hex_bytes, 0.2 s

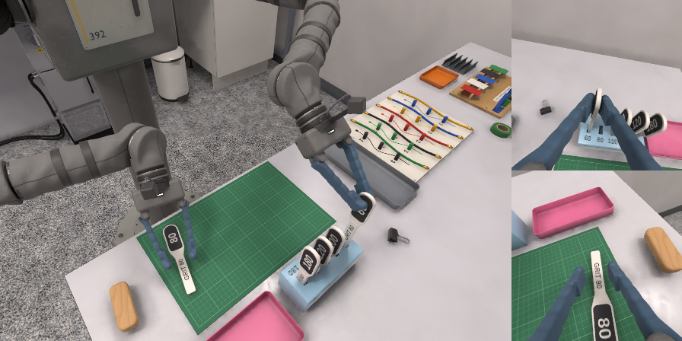R -133 607 291, 33 67 -67, -90 0 -44, 38. L 220 441 330, 54 54 -65, -77 -1 -64, 7. Camera 650, 4 74 67, 100 -5 0

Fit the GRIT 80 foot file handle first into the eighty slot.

7F080080D800800800B217E980080F800800800FFF
